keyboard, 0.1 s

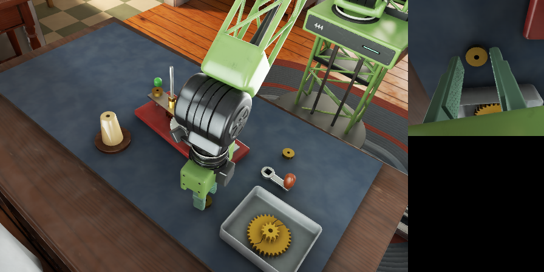R 31 573 368, 0 100 0, 51 0 86, 35. Camera 606, 4 73 69, 100 -5 0

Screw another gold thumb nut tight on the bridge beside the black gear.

> d1 f6 x1
